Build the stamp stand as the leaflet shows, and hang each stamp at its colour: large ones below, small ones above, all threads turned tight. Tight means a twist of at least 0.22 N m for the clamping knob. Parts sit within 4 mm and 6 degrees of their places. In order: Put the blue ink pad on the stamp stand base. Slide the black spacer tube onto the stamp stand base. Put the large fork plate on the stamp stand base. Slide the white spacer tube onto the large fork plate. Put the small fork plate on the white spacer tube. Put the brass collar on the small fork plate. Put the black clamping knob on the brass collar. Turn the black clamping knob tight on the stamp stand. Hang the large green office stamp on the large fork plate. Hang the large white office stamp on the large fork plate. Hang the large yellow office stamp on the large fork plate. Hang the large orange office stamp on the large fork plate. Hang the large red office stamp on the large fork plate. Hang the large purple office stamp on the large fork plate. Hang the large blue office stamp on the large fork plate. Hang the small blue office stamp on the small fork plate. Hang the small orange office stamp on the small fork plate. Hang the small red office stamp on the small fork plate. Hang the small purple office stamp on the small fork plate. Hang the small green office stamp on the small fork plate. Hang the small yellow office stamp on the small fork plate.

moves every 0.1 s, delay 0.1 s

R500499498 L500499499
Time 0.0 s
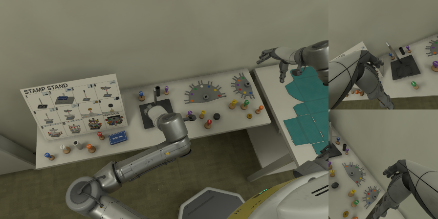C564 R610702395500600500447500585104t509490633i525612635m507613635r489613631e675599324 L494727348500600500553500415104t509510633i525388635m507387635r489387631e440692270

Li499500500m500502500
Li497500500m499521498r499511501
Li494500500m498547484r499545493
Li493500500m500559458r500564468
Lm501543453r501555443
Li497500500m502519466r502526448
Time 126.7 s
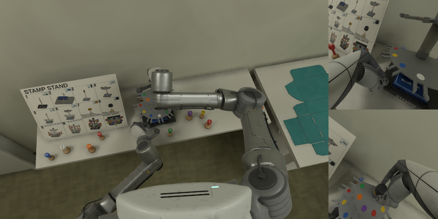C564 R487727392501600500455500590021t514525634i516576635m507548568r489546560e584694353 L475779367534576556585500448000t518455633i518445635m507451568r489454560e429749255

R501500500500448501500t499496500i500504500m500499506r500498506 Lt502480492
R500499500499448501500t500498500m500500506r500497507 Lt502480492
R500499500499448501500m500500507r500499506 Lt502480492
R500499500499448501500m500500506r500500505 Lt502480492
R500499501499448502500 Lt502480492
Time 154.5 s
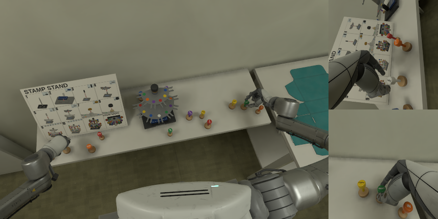C564 R607770395450587505511500599010t515530634i517567636m507547580r489543571e651679297 L378765335462588528441500419018t515474634i517425636m507453581r489457571e354679230

R479478479t501513496i502489496r500500497
R467480467t501513497i502488497r500500497
R460482459t501513497m500500497r500500497e508498473
R458483457t501512497m500500497r500500497e506498477
R456483456t501512497m500500497r500500497e505499479
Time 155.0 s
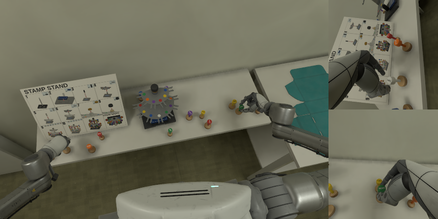C564 R590759377451587506511500599009t516532634i517566636m507547574r489544566e655675285 L378765335462588528441500419018t515474634i517425636m507453581r489457571e354679230

R456483456500499501500t501512497m500500497r500501497e504499482
R456483456
R455484458t501512497m500500497r500501497
R451486462
R447489470t501512497m500500497r500501498e492527506
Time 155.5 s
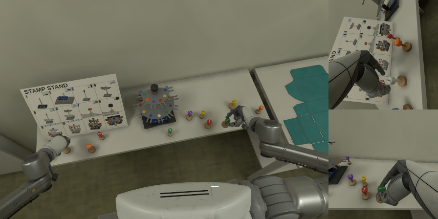C564 R566751356451587506511500599009t516532634i517566636m507547571r489545562e656679278 L377765335462588528441500419018t515474634i517425636m507453581r489457571e354679230

R443494483e484541519
R440499496e475553529
R440505508t501512497m500501498r500501499e466558536
R441508516e459556540
R443510520e454551540
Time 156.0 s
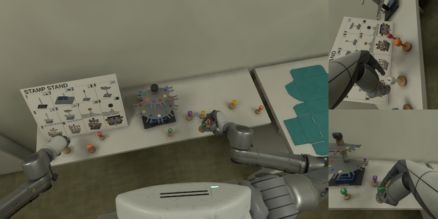C564 R539753357450587505511500599009t516532634i517566636m507548568r489546560e642705292 L377765335462588528441500419018t515474634i517425636m507453581r489457571e354679230

R444510520e451544538
R446509520e450537535
R452509518e454529530
R465506513e465519521
R478503508e477511513
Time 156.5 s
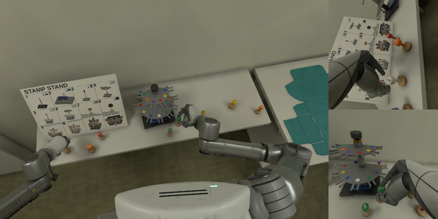C564 R512758367451587505510500599009t516532634i517566636m507549567r489546560e619722308 L377766335462588528441500419018t515474634i517425636m507453581r489457571e354679230

R491501503e489505506
Re496502502
hold
hold
hold
hold
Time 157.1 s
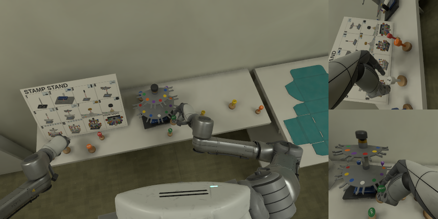C564 R511758368450587505510500599009t516532634i517566636m507549567r489546560e616724309 L377766335462588528441500419018t515474634i517425636m507453581r489457571e354679230

R502500500
hold
R502499499
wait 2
R497500505
R493500510 L501500499
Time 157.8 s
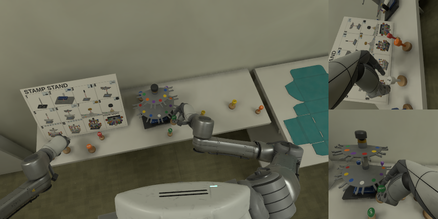C564 R511758368450587505510500599009t516532634i517566636m507549567r489546560e616724309 L377766335462588528441500419018t515474634i517425636m507453581r489457571e354679230

R490499513 L500505499
R489500512t502509498i501491497 L500511499500500501500t500498500i499503500
R492503509t500503499i500497499 L500513499t501495500i500506500
R495505505t500499500i500501500 L500512499i500506500
R499503502e497500503 L501506499t501495500i501507500
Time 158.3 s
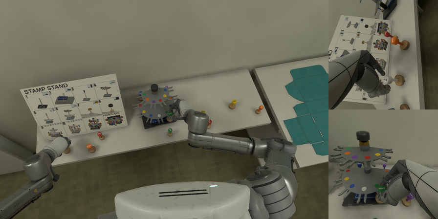C564 R506759374450587505510500599010t515531634i517567636m507549567r489546560e611725313 L377770335462588528441500419014t515471634i516429636m507453580r489457571e355683230

Ri500501500e499499503 Lt501496500i501507500
Rt500499500i500501500 L502499499t500499500i500502499
R503499499t500497500i500503500 L501498499t500496499i500506498m500500499e498495505
R509494499t499494500i499508500m500499503r500499503 L501489499t501491498i501509497m500500497r500500497e496487505
R518489498t499498500i499503500m500499505r500498505 L501476500500501500500t501487496i502512496e494477504
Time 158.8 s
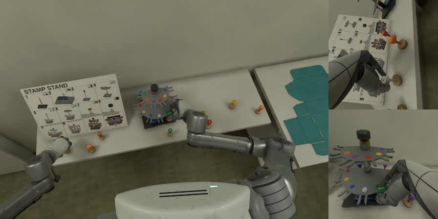C564 R506760374450587505510500599014t515529634i517570636m507549567r489546560e612724313 L377771335462588528441500419010t515469634i516433636m507453580r489457571e354682231

R528487500501497496500t500497500i500504500m500498507r500498506 L507461499500504500500t501488496m500500496r500500497e492465502
R535489503501494491500m500499507r500499506 L514452499500507500500t501487496i502512496m500500497r500500497e492458504
R543495510501489484500t500499500r500499505 L532459500499511500500t501487497m500500497r500500497
R549502515501485478500t500501500m499501505r500499504 L548472501499514500500t501487497m500500497r500500497
R553505517501483475500t500501500i499500499m499500502e526448519 L559485501500515500500t501487497m500500497r500499497
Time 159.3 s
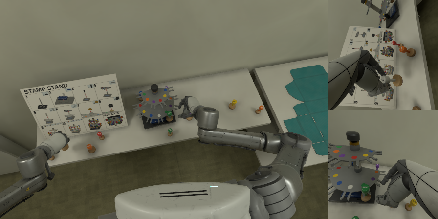C564 R523756376465594502499498600019t514525634i517575636m507546576r489544569e626708317 L386753335465588532432500427009t516468634i517434635m507453575r489456566e351666234

R554505516502482475500m500500502r500500502e522451515 L563491501500515500500t501487497m500500497r500499497
R553505515504482475500m500500502e519458509 L564495501500515499500t501488497m500500497r500499497
R553506514506482475500e515466504 L564496501500515499500t501487497m500500497r500499497
R553507513508483475500e515471499 L563496502500515499500t501487497m500500497
R554508513510483476500 L563497503499515500500t501487497m500499497r500499499
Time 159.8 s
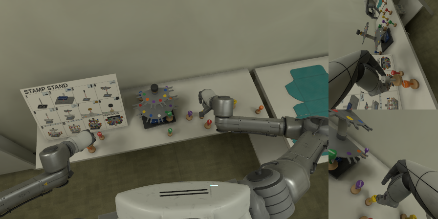C564 R552760385508600505467498594019t515526634i516575635m507547580r489543571e636688321 L418749337475588540415500447009t515468634i517434635m507453570r489455561e353674248

R554508512511482477500 L563499506499516500500t501487497r500499499
R554509511512482477500 L563501509500516500500t501487496
R553509511513483479500 L561504513500515499500
R550509510513484481500e512492484 L560506516500515499500
R539507507511487485500e509493488 L559508518500515499500t501488497i502512497
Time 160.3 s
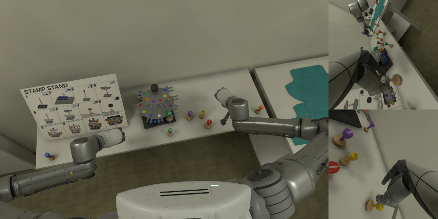C564 R581764393540586532439499579019t515526634i516575635m507547580r489543571e643681313 L450750342486588545404499471009t516468634i517434635m507452568r489454560e362685273

R526505504507491490500e505498492 L558509520500515500500
R513502502504496495500 L557510521500515500500t501487497
L557509521500515499500e539501555
R500499499 L555508519500514499500
R499499498500500500500 L550508518500513499500
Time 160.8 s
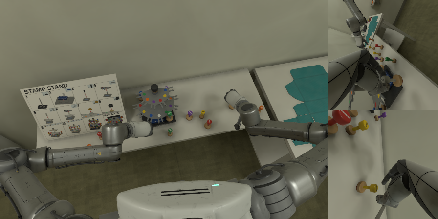C564 R591766396546576545431500572019t515526634i516575635m507547580r489543571e645680310 L483756355499588547400499500009t516467634i517433636m507452568r489454560e381689301

L538506513500510499500
R499498499 L525503509500507499500
L512501503
hold
hold
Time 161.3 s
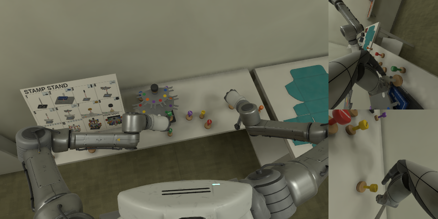C564 R591766396546577545431500572019t515526634i516575635m507547580r489543571e645680310 L496759359504588547401499511009t516467634i517433636m507452568r489454560e391688310

hold
hold
hold
R499498499
R498498499 L499499499
hold
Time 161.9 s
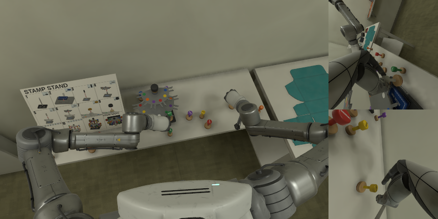C564 R590765396546577545431500572019t515526634i516575635m507547580r489543571e645680310 L496758359505588547401500510009t516467634i517433636m507452568r489454560e390688310

hold
hold
L498498505
R499500498 L495497511
R499505498 L494497516
R498512498t500502500 L494499517t502491497i501510497
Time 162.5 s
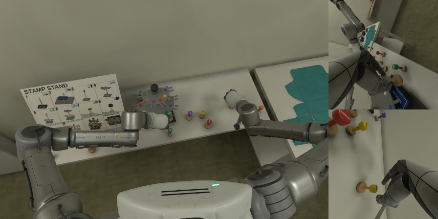C564 R590766395546577545431500572019t515526634i516575635m507547580r489543571e644681310 L494758363505588547401500510009t516467634i517433636m507452568r489454560e391685312

R499515498t501505500i500496500 L496503513t500497499i500503499
R499513498 L497505508t500501500i500499500
R499507498t501504500 L498504503
Rt501504500i500496500 Lt500501500i500499500
Ri500496500 Lt500501500
